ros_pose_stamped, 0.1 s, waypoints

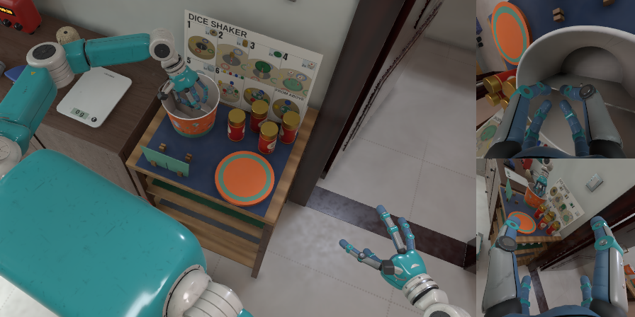R 336 -486 325, 57 76 -33, 78 -62 -8, 126, tips 0 -73 123, 72 0 123, 0 72 123, -72 0 123. L 535 98 128, 0 -47 -88, -68 64 -34, 22, tips 0 18 123, 18 0 123, 0 -18 123, -18 0 123. Camera -47 -351 1150, 41 21 -88, 51 -86 3
right_pose: {position: {x: 0.3361, y: -0.4858, z: 0.3253}, orientation: {x: -0.743, y: -0.336, z: -0.506, w: 0.279}}
right_gripper: {position: 0.1261}
right_thumb: {thumb_x: 0.0000, thumb_y: -0.0726, thumb_z: 0.1232}
right_index: {index_x: 0.0724, index_y: 0.0000, index_z: 0.1233}
right_middle: {middle_x: 0.0000, middle_y: 0.0724, middle_z: 0.1233}
right_ring: {ring_x: -0.0724, ring_y: 0.0000, ring_z: 0.1233}
left_pose: {position: {x: 0.5353, y: 0.0984, z: 0.1276}, orientation: {x: 0.356, y: -0.902, z: 0.226, w: 0.091}}
left_gripper: {position: 0.0223}
left_thumb: {thumb_x: 0.0000, thumb_y: 0.0179, thumb_z: 0.1227}
left_index: {index_x: 0.0182, index_y: 0.0000, index_z: 0.1228}
left_middle: {middle_x: 0.0000, middle_y: -0.0178, middle_z: 0.1228}
left_ring: {ring_x: -0.0177, ring_y: 0.0000, ring_z: 0.1226}

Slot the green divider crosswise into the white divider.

right_pose: {position: {x: 0.3364, y: -0.4850, z: 0.3258}, orientation: {x: -0.744, y: -0.335, z: -0.507, w: 0.278}}
left_pose: {position: {x: 0.5288, y: 0.0932, z: 0.1512}, orientation: {x: 0.344, y: -0.904, z: 0.230, w: 0.103}}
left_gripper: {position: 0.0245}
left_thumb: {thumb_x: 0.0000, thumb_y: 0.0204, thumb_z: 0.1227}
left_index: {index_x: 0.0208, index_y: 0.0000, index_z: 0.1228}
left_middle: {middle_x: 0.0000, middle_y: -0.0204, middle_z: 0.1228}
left_ring: {ring_x: -0.0202, ring_y: 0.0000, ring_z: 0.1226}
